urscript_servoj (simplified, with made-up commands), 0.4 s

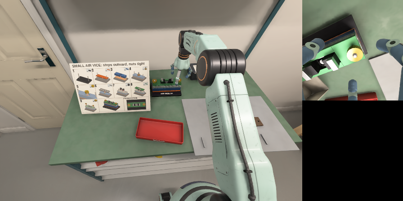R joints 3 56 51 0 70 144, 668 -31 118, -1 0 -100, -84 -55 1, 96, tips 0 -58 146, 46 24 147, -51 29 147. Torso joints 315. Base. Head -5 52. Camera 43 203 700, 61 -5 -79, -9 -100 0
servoj([0.0447, 0.9698, 0.8826, 0.0004, 1.2156, 2.5159])
rq_move(82)
set_thumb([0.000, -0.058, 0.146])
set_index([0.046, 0.024, 0.147])
set_middle([-0.051, 0.029, 0.147])
set_torso([0.315])
set_base([0.000, 0.000, 0.0000])
set_head([-0.0886, 0.9079])

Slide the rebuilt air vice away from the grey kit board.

servoj([0.0341, 0.9054, 0.9705, 0.0002, 1.1498, 2.3375])
rq_move(76)
set_index([0.050, 0.029, 0.147])
set_base([0.000, 0.000, 0.0003])
